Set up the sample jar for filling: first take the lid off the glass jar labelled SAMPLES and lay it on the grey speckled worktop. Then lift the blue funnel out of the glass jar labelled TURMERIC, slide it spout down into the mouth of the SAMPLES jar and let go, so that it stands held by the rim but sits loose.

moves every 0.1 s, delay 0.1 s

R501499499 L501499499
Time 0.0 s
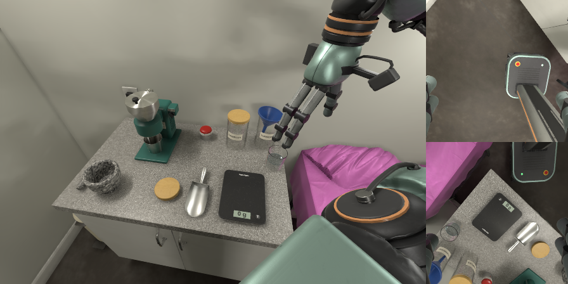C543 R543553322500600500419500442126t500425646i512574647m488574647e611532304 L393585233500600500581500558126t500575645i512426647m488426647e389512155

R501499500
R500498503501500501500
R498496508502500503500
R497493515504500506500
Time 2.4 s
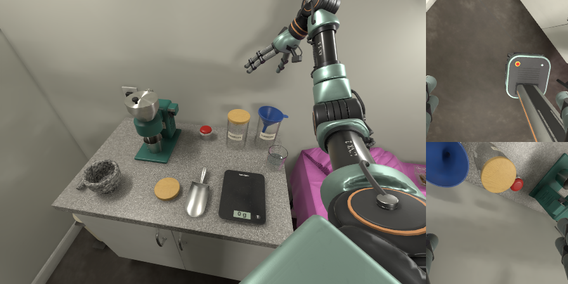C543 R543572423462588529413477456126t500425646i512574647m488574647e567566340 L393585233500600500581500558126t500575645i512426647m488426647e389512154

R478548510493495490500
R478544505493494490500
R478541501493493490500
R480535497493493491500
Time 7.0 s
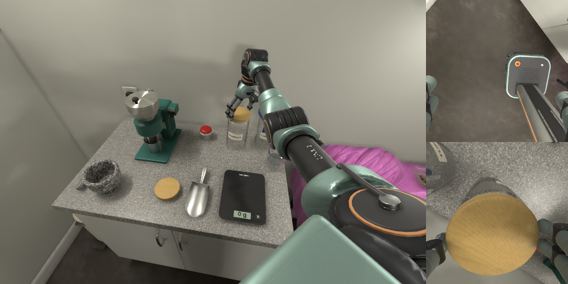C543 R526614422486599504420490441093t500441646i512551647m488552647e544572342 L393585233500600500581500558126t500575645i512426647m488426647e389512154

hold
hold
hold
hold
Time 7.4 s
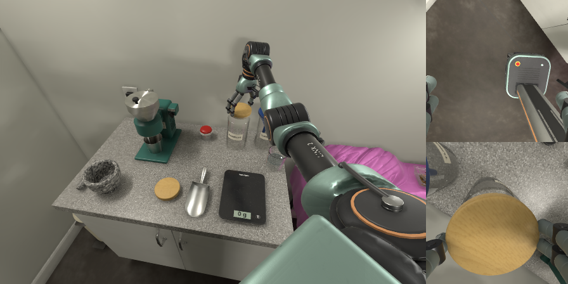C543 R526611422486599503420490441093t500441646i512551647m488552647e544571343 L393585233500600500581500558126t500575645i512426647m488426647e389512154

R488498492
R474497485
R461498478
R453498475500499500500
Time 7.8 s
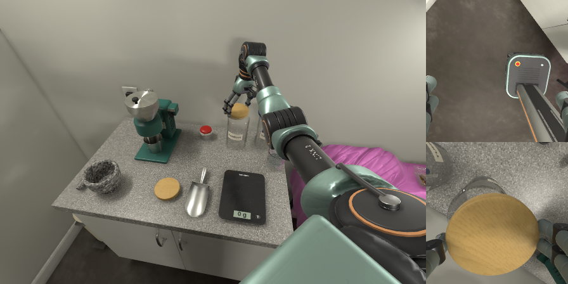C543 R519611419486599504419491441093t500441646i512551647m488551647e541577341 L393584233500600500581500558126t500575645i512426647m488426647e389512154

R449502473
R451507474
R455519476500500501500
R463531480
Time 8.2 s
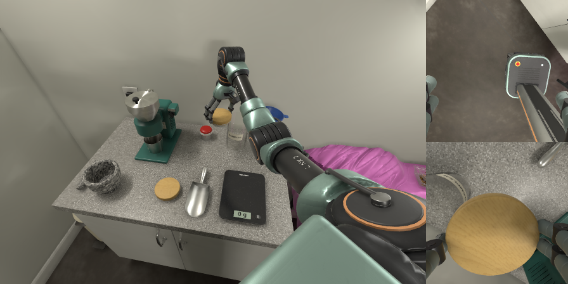C543 R499613408486599504420491441093t500441646i512551647m488551647e532586336 L393585233500600500581500558126t500575645i512426647m488426647e390512154

R475544486
R484551491
R494555495
R499555498
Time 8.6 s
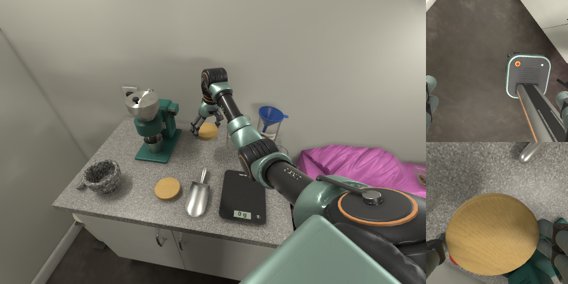C543 R489632403486599504420491441093t500441646i512551647m488551647e529596330 L393585233500600500581500558126t500575645i512426647m488426647e390512154

R501549499
R501542499
R501532500
R501524499
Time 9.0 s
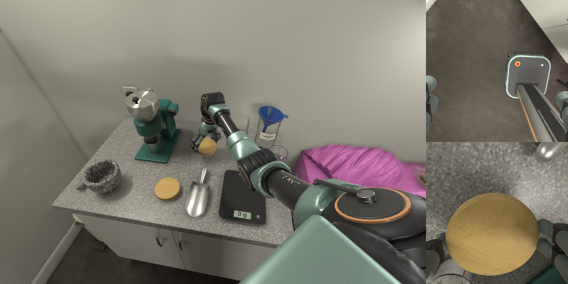C543 R489652403486599503420490441093t500441646i512551647m488551647e529599328 L393585233500600500581500558126t500575645i512426647m488426647e390512154

R501516499
R501509499
hold
hold
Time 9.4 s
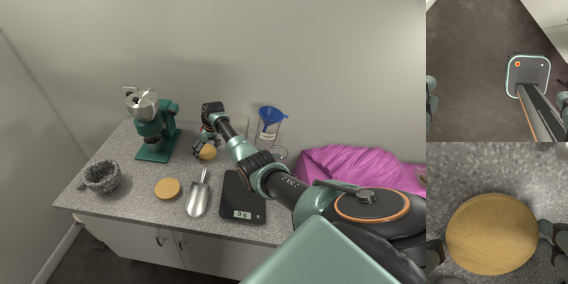C543 R489659403485599504420490441093t500441646i512551647m488551647e528599328 L393585233500600500581500558126t500575645i512426647m488426647e390512154

R501500499
hold
Rt500513501i500491500m500490500
R501499499t500504501i500497500m500497500
Rt500499500i500501500m500501500
Rt500498500i500502500m500502500
R501498499t500497500i500503500m500503500
Rt500496500i500504500m500504500
Rt500491500i500513500m500513500
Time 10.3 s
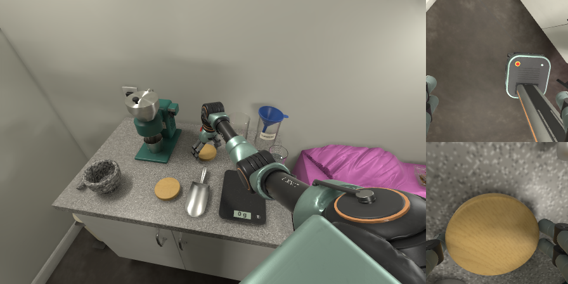C543 R489658403485599504420490441099t500438646i512553647m488554647e528599327 L393585233500600500581500558126t500575645i512426647m488426647e390512154

R501493499t500487500i500516501m500516501
R501486499
R501474499501500500500i500510499m500509499
R501464499501500501500t500499500m500504499
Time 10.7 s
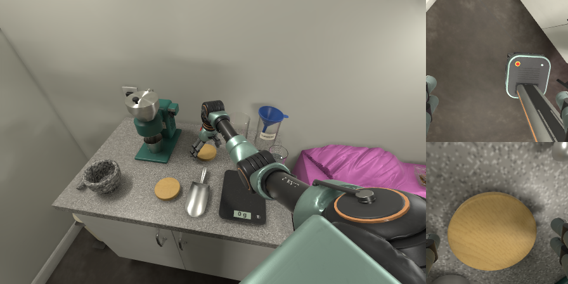C543 R489655403485599504420491441126t500425646i512570648m488571647e529599327 L393585233500600500581500558126t500575645i512426647m488426647e390512154

R501454499501500501500
R501448499501500501500t500501500
R503446500502500502500
R506444501
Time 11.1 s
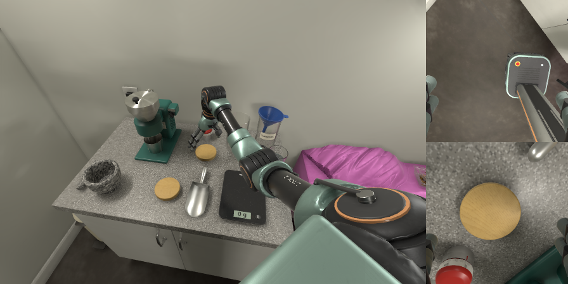C543 R489636403484599506420491441126t500425646i512574647m488573646e531597330 L393585233500600500581500558126t500575645i512426647m488426647e390512154

R512446502502500502500
R520449503502500503500
R530455505503500504500
R538463507503499504500
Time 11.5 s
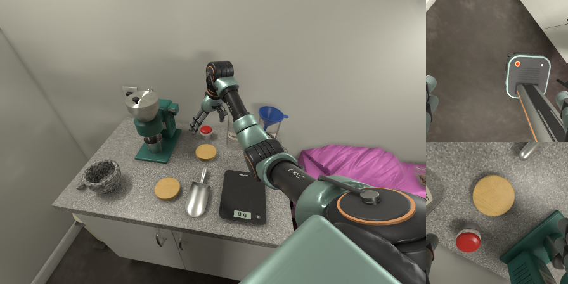C543 R495614405480598510420490440126t500425646i512574647m488573646e538591334 L393585233500600500581500558126t500575645i512426647m488426647e390512154

R545474509503499502500
R551481511
R553491511499500499500
R553496512498500498500
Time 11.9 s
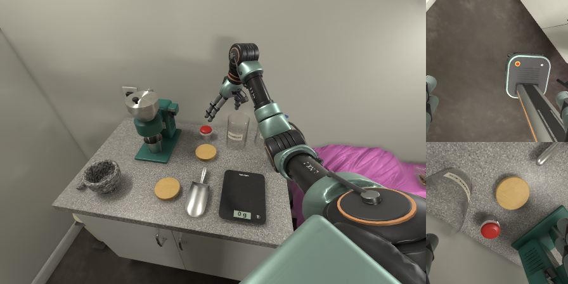C543 R514604409478597513421490439126t500425646i512574647m488573646e552586337 L393585233500600500581500558126t500575645i512426647m488426647e389512154

R552499512498500497500
R553500511498500497500
R553501511499500497500
R553501511
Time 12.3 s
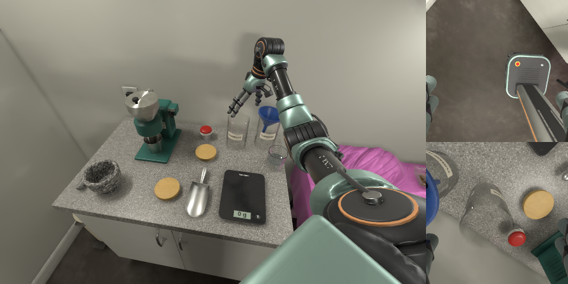C543 R535604414481598509421491439126t500425646i512574647m488573646e561580338 L393585233500600500581500558126t500575645i512426647m488426647e389512154

R554500511499500498500
R552500511499500498500
R544500509
R534500506
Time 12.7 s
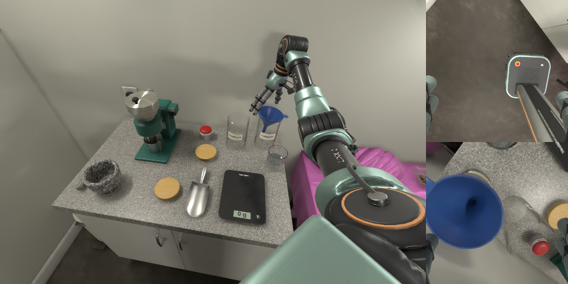C543 R557605419483598508421492439126t500425646i512574647m488573646e566571339 L393584233500600500581500558126t500575645i512426647m488426647e389512154

R520500503
hold
hold
hold
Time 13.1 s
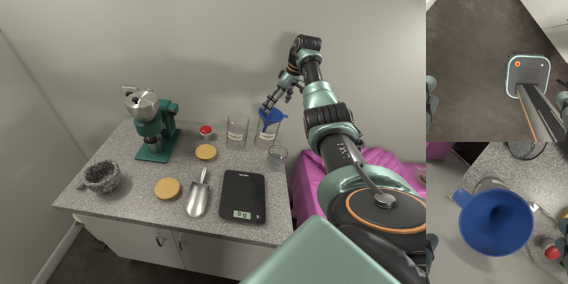C543 R564605421484598508421492439126t500425646i512574647m488573646e567569340 L393585233500600500581500558126t500575645i512426647m488426647e389512154

R499499498500500499500
R499500499
R498509501
R496519502
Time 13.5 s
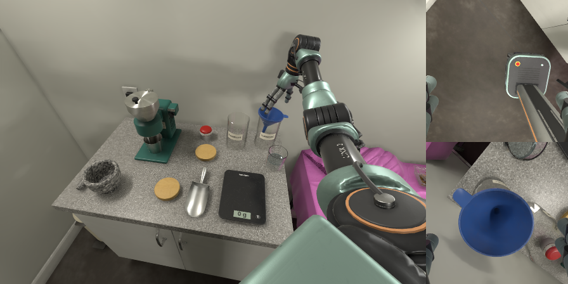C543 R564606421485598508421493439126t500425646i512574647m488573646e566569340 L393585233500600500581500558126t500575645i512426647m488426647e389512154

R495524503499500500500
R495522503
R495516502500499500500
R497511500
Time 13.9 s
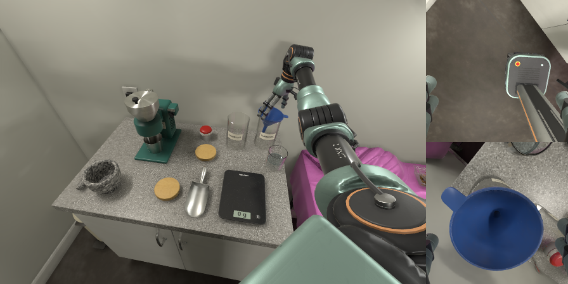C543 R562615423485599507421492439126t500425646i512574647m488573646e563570340 L393585233500600500581500558126t500575645i512426647m488426647e389512154

R499505499
hold
hold
hold
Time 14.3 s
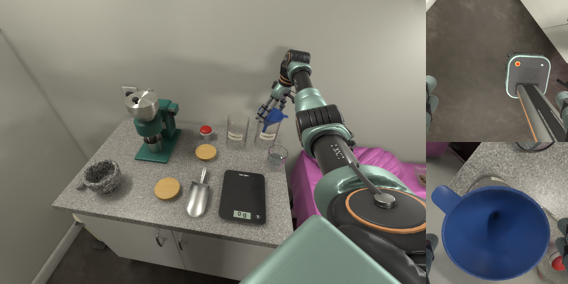C543 R562617423485599507421492439126t500425646i512574647m488573646e563571340 L393585233500600500581500558126t500575645i512426647m488426647e389512154

hold
hold
hold
R499499499
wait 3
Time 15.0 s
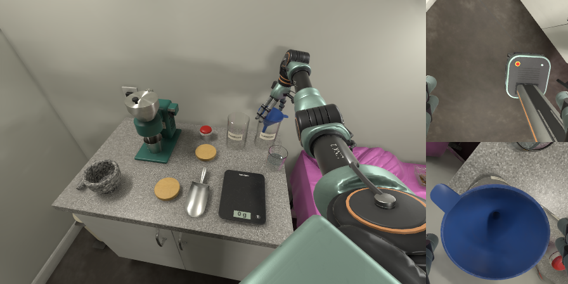C543 R561618423485599507421492439126t500425646i512574647m488573646e563570340 L393585233500600500581500558126t500575645i512426647m488426647e389512154

Rt500508500i500492500m500491500
R500500498t500512500i500488500m500487500
Rt500511500i500489500m500488500
Rt500509500i500489500m500489500
Rt500498500i500501500m500501500
Rt500500502i500500501m500499501
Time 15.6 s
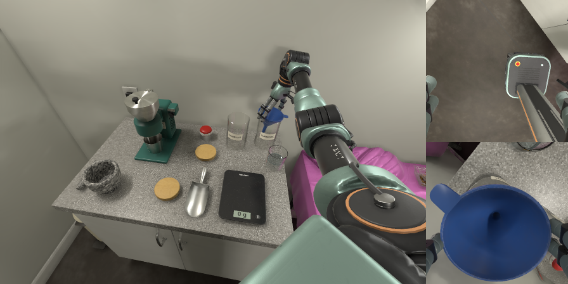C543 R561618423485599507421492439108t500436645i512561647m488560647e563571340 L393585233500600500581500558126t500575645i512426647m488426647e389512154

Rt500504502i500498501m500497501
Rt500505502
Rt500506500i500494500m500494500
R500498498t500506500m500493500
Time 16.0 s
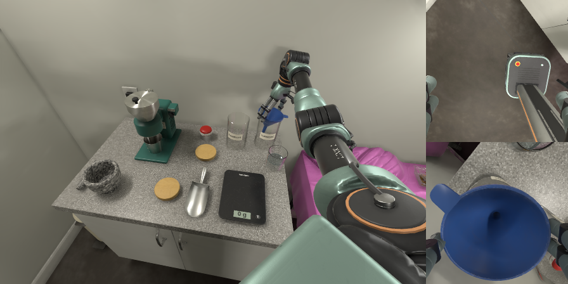C543 R561618423485599507421492439108t500435647i512560647m488560647e563571340 L393585233500600500581500558126t500575645i512426647m488426647e389512154

R500493498
R501485498t500507501i500495500
R501474499
R500464498
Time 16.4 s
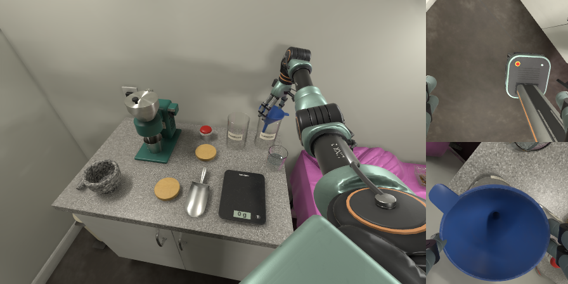C543 R561612423485599507421492439107t500435646i512559647m488558646e563569341 L393585233500600500581500558126t500575645i512426647m488426647e389512154

R499454498
R498447498
R490447498
R479453497
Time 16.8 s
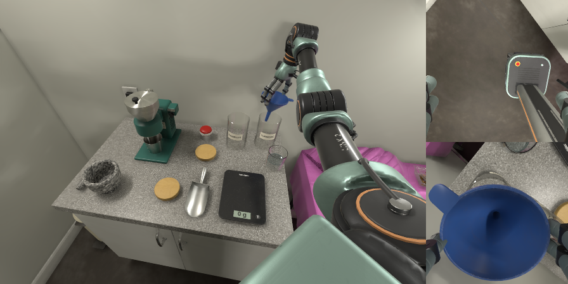C543 R560593423484599507421492439106t500436646i512559647m488558646e559558343 L393584233500600500581500558126t500575645i512426647m488426647e389512154

R465468497
R453486497499500500500
R447501497
R448506497499500501500
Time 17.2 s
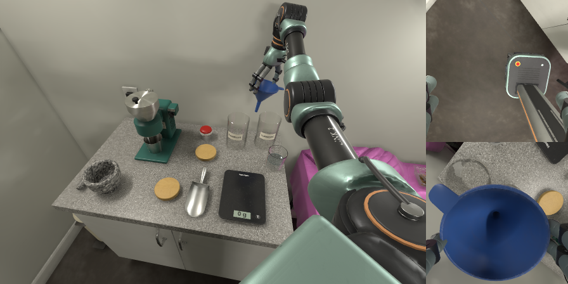C543 R542585423485599507421492439106t500436646i512559647m488558646e550557345 L393585233500600500581500558126t500575645i512426647m488426647e389512154

R454508497
R466505497501500500500
R481503497
hold
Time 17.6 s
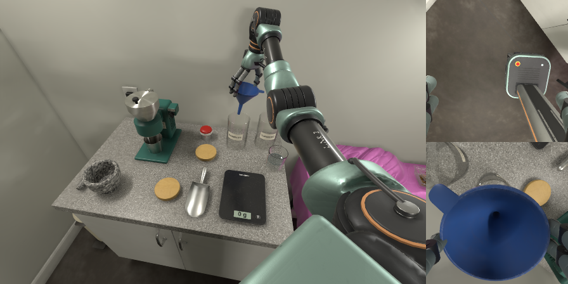C543 R527588422485599507421492439106t500436646i512559647m488558646e543561345 L393585233500600500581500558126t500575645i512426647m488426647e390512154

hold
hold
hold
R500511499500500499500
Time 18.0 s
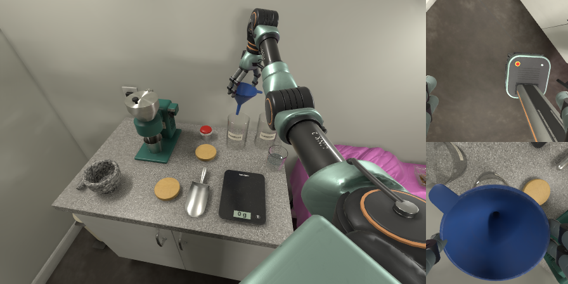C543 R527588422485599507421492439106t500436646i512559647m488558646e543561345 L393585233500600500581500558126t500575645i512426647m488426647e389512154

R499525499500500498500
R499539499500500497500
R499545499500500497500
R499544499500500497500
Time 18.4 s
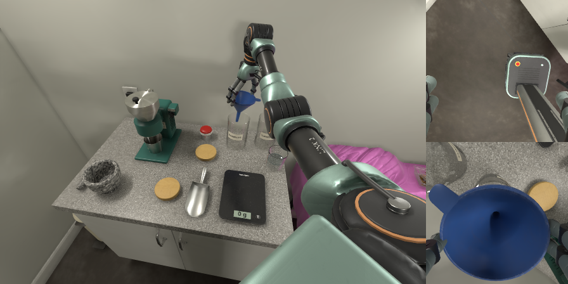C543 R527603422488599507421495439106t500436646i512559647m488558646e543569343 L393585233500600500581500558126t500575645i512426647m488426647e389512154

R499538498500500497500
R499529498
R499521498500500499500
R500512499501500499500
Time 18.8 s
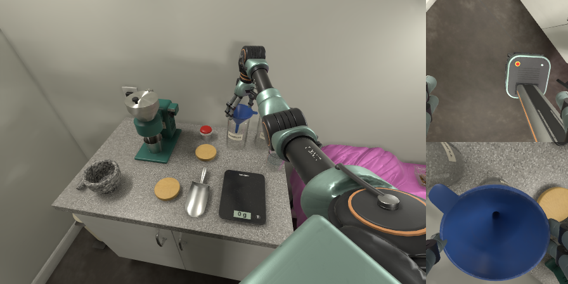C543 R526616422491599506421497439106t500436646i512559647m488558646e543575342 L393585233500600500581500558126t500575645i512426647m488426647e389512154

R500507499
hold
hold
hold
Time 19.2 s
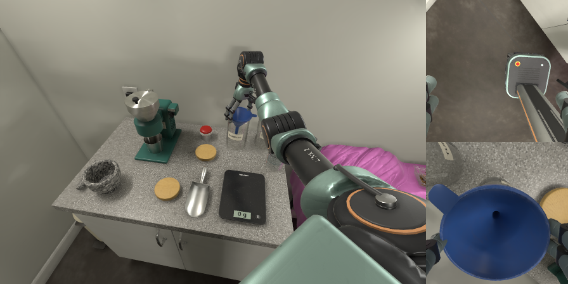C543 R526618422492599507421498439106t500436646i512559647m488559646e543576341 L393585233500600500581500558126t500575645i512426647m488426647e389512154

hold
hold
R502499498
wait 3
Rt500503501i500498501m500497501
R501498499t500499500i500500501m500500501
Rt500498500i500501500m500501500
Rt500497500i500502500m500502500
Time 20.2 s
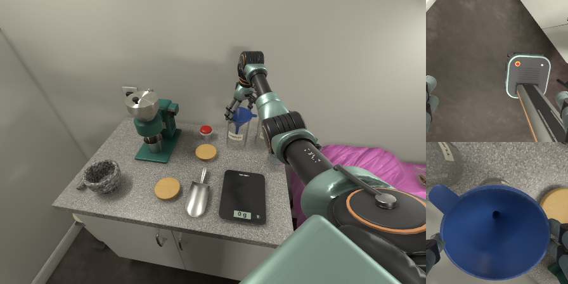C543 R526618422492599507421498439109t500435646i512560647m488560647e543576341 L393585233500600500581500558126t500575645i512426647m488426647e390512154

Rt500496500i500504500m500504500
R501498498t500493500i500509500m500510500
R501493498t500495500i500509500m500509500
R501485498t500495500i500509500m500509500
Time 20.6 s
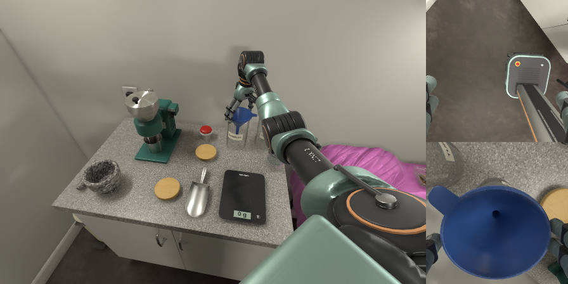C543 R526618422492599507421498439122t500428646i512567647m488567647e543576341 L393585233500600500581500558126t500575645i512426647m488426647e389512154

R502468498501500501500
R502455497501500502500
R502451497501500502500
R502460496
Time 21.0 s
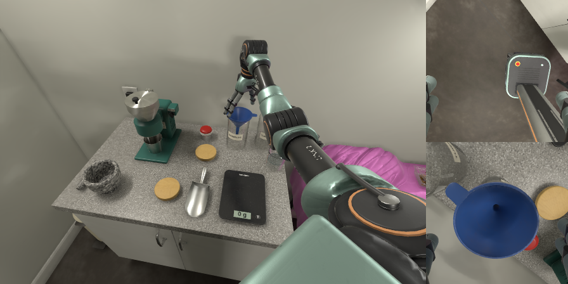C543 R527604422490599508421497439126t500425646i512574647m488574647e544571343 L393585233500600500581500558126t500575645i512426647m488426647e389512154

R502475497500500501500
hold
hold
hold
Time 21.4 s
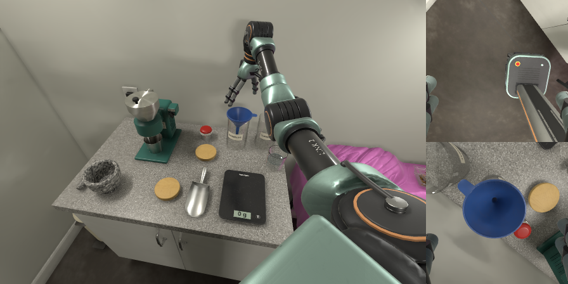C543 R527596421489599508421497439126t500425646i512574647m488574647e544568344 L393585233500600500581500558126t500575645i512426647m488426647e389512154

hold
hold
hold
hold
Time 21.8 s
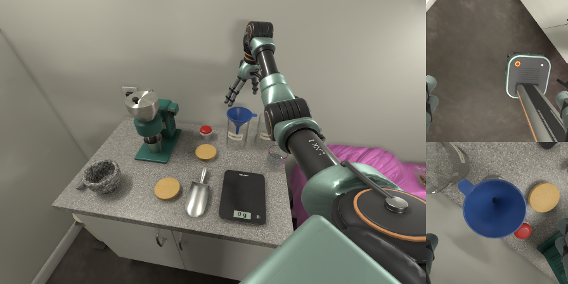C543 R527596421489599508421497439126t500425646i512574647m488574647e544568344 L393585233500600500581500558126t500575645i512426647m488426647e389512154

hold
hold
hold
hold
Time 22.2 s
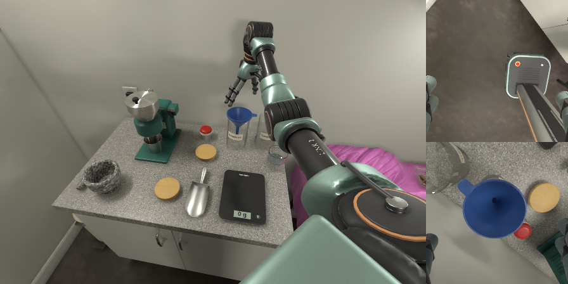C543 R527596421489599508421497439126t500425646i512574647m488574647e543568343 L393585233500600500581500558126t500575645i512426647m488426647e389512154

done
